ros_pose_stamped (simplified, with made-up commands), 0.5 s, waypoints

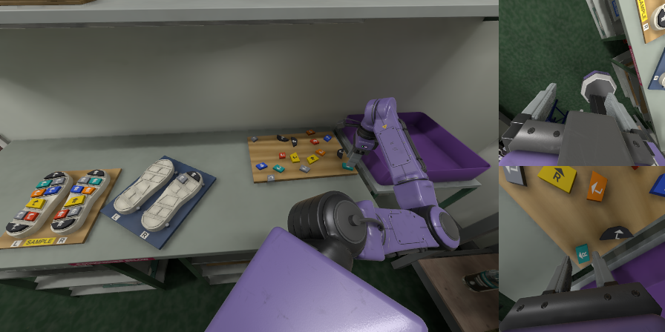R 64 -695 903, 1 0 -100, 24 -97 0, 39. L 484 332 1131, 0 0 -100, 0 -100 0, 94. Base. Head -54 48. Camera 96 -64 1417, 39 -54 -75, -81 -59 0
right_pose: {position: {x: 0.0638, y: -0.6951, z: 0.9025}, orientation: {x: -0.993, y: -0.122, z: -0.003, w: 0.002}}
right_gripper: {position: 0.0393}
left_pose: {position: {x: 0.4842, y: 0.3319, z: 1.1309}, orientation: {x: 1.000, y: 0.000, z: 0.000, w: 0.000}}
left_gripper: {position: 0.0940}
base: {forward: 0.0000, left: 0.0000, turn_left: 0.000}
head: {pan: -0.944, tilt: 0.842}

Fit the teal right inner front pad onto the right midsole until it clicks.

right_pose: {position: {x: 0.0624, y: -0.6976, z: 0.8738}, orientation: {x: -0.993, y: -0.116, z: 0.001, w: 0.000}}
left_pose: {position: {x: 0.4844, y: 0.3323, z: 1.1306}, orientation: {x: 1.000, y: 0.000, z: 0.000, w: 0.000}}
